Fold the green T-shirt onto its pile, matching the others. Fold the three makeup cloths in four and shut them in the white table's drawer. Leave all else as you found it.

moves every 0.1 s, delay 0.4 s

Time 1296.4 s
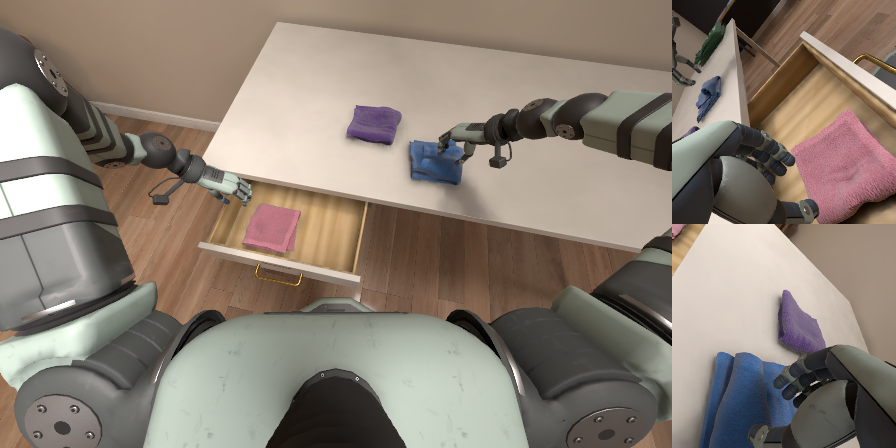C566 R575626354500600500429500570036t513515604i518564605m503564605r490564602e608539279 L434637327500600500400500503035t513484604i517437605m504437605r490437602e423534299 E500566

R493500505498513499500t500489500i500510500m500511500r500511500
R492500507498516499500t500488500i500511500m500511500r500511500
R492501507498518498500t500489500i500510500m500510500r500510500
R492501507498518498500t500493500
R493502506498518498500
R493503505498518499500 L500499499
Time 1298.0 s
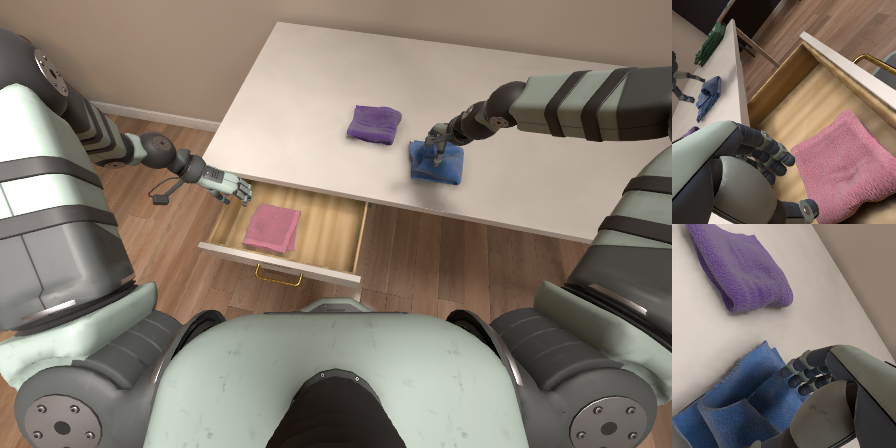C566 R568633362499599490505510599070t512498604i518581605m503580605r489581602e592538293 L434637327500600500400500503035t513484604i517437605m504437605r490437602e423534299 E500566

hold
hold
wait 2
R501500499
hold
hold
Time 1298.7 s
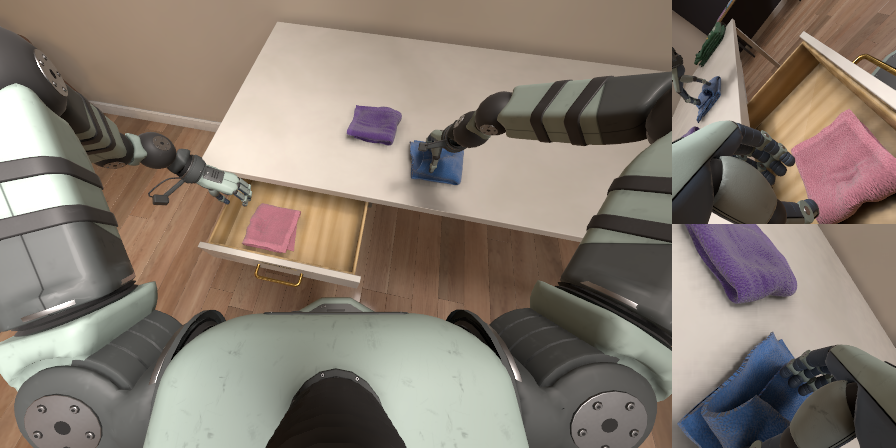C566 R567637361499599490506510599070t512498604i518581605m503580605r489581602e592540295 L434637327500600500400500503035t513484604i517437605m504437605r490437602e423534299 E500566

R501499499
hold
R500499499
R499501497
R499503494
R498503490
R497502487
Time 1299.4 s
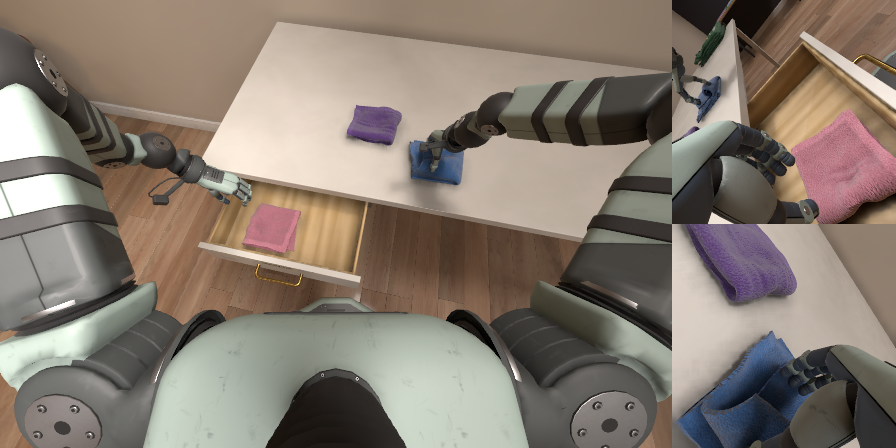C566 R568637361499599490506510599070t512498604i518581605m503580605r489581602e592540295 L434637327500600500400500503035t513484604i517437605m504437605r490437602e423534299 E500566

R497500486
R497499485
R497499485e504500497
R496499485e504500497
R496498486e503499497
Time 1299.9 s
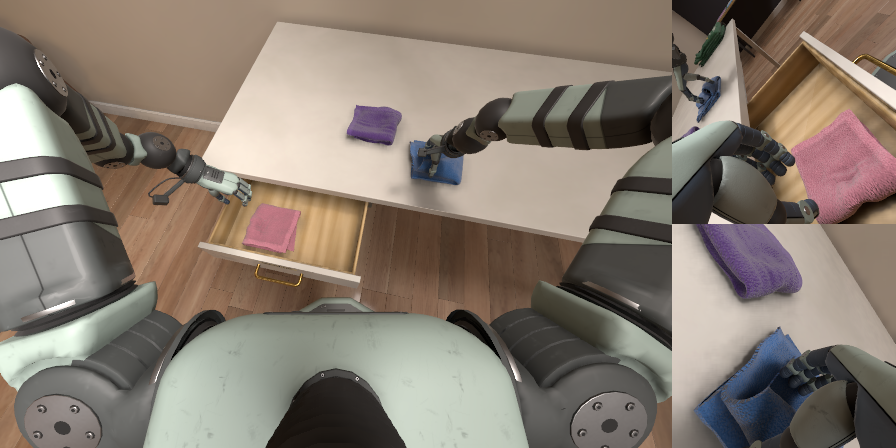C566 R567638357499599490506510599070t512498604i518581605m503580605r489581602e593539293 L434637327500600500400500503035t513484604i517437605m504437605r490437602e423534299 E500566

R496497486
R496497486501500500500
R496497486
R496497486502500499500
R496496485503500499500
